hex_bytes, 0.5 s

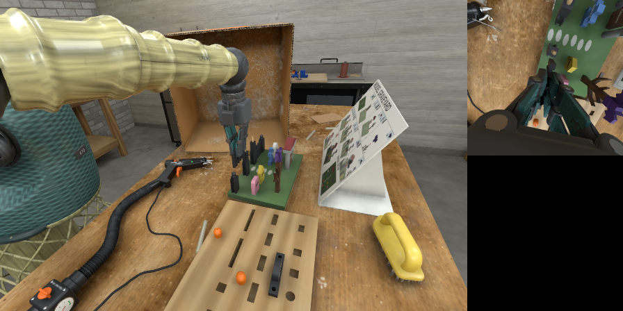R -14 323 589, 0 100 1, 91 0 -42, 7. Base. Camera 479, -4 51 86, 100 8 0

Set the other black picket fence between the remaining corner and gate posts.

82F7F58FB800800800FF1800800800
